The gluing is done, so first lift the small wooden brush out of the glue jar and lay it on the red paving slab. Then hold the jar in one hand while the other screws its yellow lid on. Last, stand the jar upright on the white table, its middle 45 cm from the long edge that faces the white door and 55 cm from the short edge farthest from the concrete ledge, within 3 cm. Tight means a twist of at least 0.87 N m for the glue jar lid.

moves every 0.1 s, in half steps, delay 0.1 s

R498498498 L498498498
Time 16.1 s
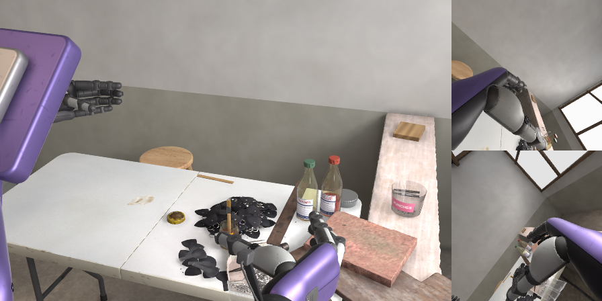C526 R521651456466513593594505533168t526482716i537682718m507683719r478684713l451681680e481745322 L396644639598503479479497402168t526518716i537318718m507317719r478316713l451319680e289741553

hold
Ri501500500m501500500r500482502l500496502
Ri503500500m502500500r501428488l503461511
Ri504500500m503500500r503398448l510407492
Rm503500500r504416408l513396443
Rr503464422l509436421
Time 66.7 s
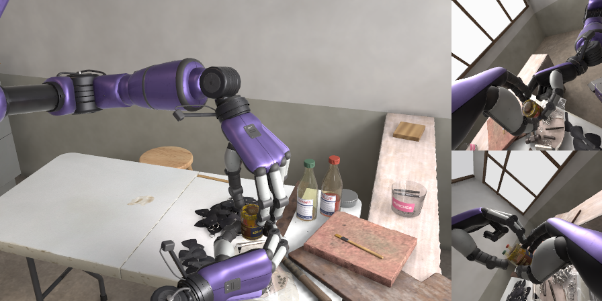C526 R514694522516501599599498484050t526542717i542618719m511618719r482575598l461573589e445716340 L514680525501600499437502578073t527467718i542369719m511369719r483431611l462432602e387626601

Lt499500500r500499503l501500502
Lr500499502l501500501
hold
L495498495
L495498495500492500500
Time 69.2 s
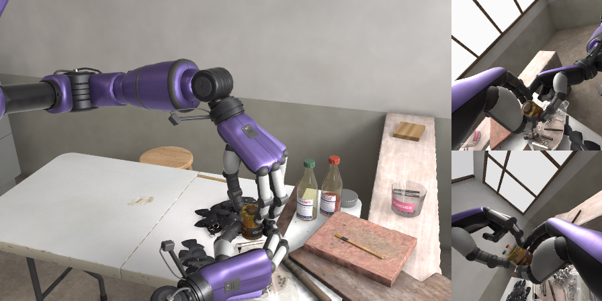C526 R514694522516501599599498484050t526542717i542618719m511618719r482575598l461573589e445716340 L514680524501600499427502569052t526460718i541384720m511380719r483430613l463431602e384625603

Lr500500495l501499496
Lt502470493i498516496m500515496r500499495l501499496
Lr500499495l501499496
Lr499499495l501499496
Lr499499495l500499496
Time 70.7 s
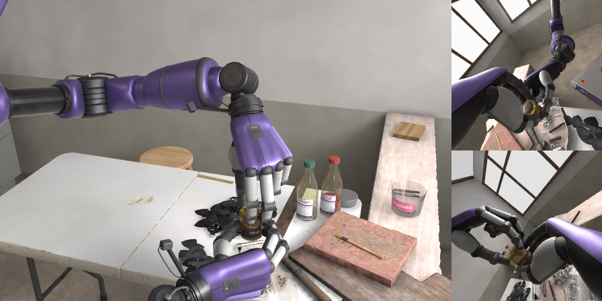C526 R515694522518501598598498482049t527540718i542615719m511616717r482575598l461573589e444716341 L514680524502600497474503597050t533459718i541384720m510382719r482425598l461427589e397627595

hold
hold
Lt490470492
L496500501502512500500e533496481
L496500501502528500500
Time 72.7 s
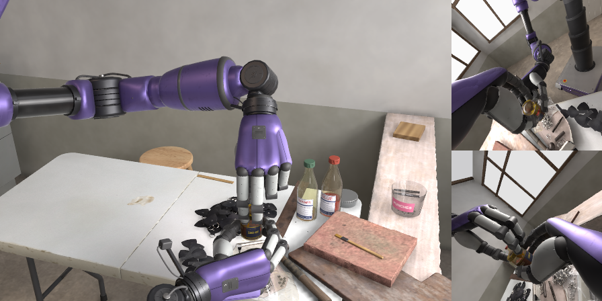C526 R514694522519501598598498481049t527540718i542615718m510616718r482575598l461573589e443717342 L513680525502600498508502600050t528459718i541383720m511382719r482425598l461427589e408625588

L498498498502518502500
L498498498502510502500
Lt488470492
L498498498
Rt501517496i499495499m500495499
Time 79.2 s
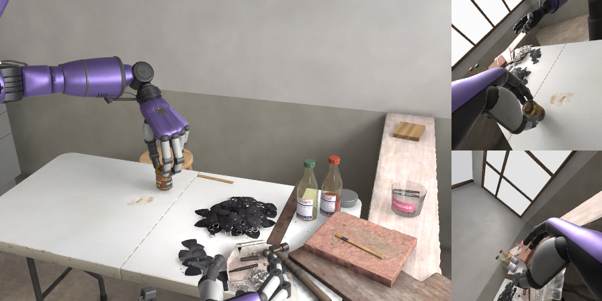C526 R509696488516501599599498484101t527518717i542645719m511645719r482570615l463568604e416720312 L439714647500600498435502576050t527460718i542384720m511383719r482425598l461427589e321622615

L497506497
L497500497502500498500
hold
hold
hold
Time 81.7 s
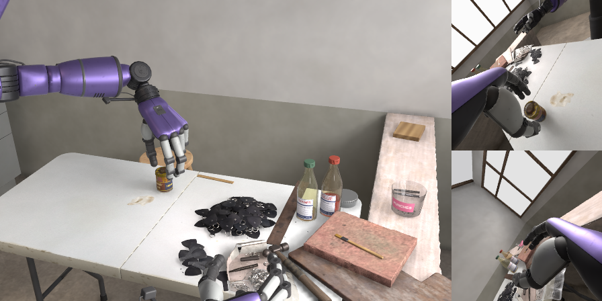C526 R509696488516501599599498484101t527518717i542645719m511645719r482570615l463568604e416720312 L439711647502600499435502576096t526479718i542357720m511357719r482429615l463432604e319622615

L489420486
L481418478
R498498498 L478426472
L478432476e505484503
L483446479
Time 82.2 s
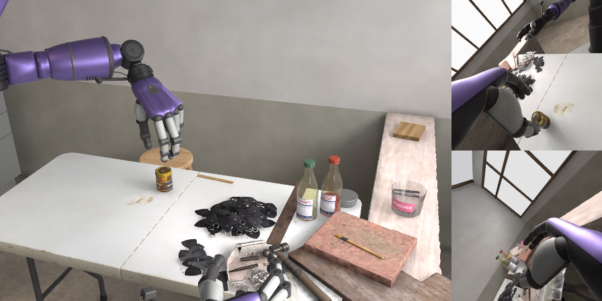C526 R509696488516501599599498484101t527518717i542645719m511645719r482570615l463568604e415720313 L435689641502600501435501576096t526479718i542357720m511357719r483429616l463432604e309612616

L486458483
L489472488
hold
hold
hold
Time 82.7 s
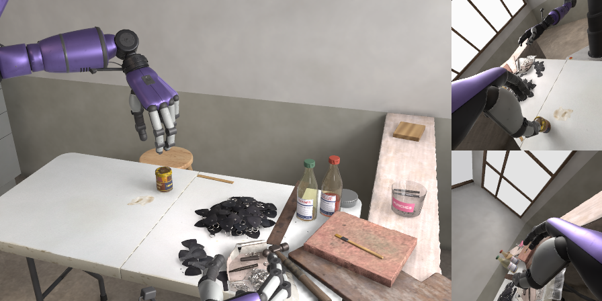C526 R509696488516501599599498484101t527518717i542645719m511645719r482570615l463568604e416720312 L434683638502600500435502576096t526479718i542357720m511357719r483429616l463432604e307610615

hold
hold
hold
hold
hold
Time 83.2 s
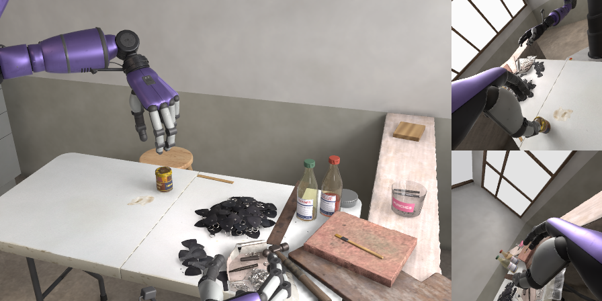C526 R509696488516501599599498484101t527518717i542645719m511645719r482570615l463568604e416720312 L434683638502600499435502576096t526479718i542357720m511357719r483429616l463432604e307610615

hold
hold
hold
hold
hold
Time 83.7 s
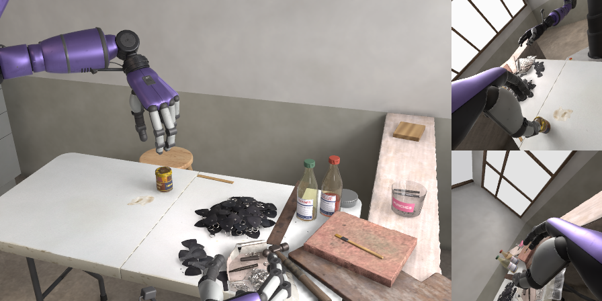C526 R509696488516501599599498484101t527518717i542645719m511645719r482570615l463568604e416720312 L434683638502600499435502576096t526479718i542357720m511357719r483429616l463432604e307610615

hold
hold
hold
hold
hold
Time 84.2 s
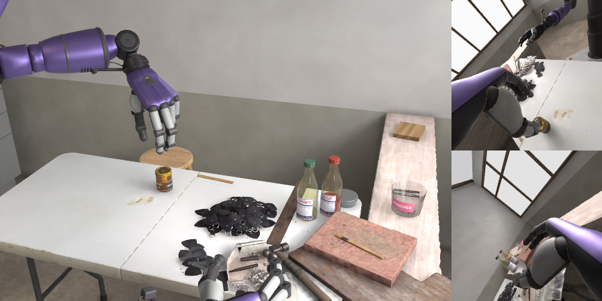C526 R509696488516501599599498484101t527518717i542645719m511645719r482570615l463568604e416720312 L434683638502600499435502576096t526479718i542357720m511357719r483429616l463432604e307610615

done
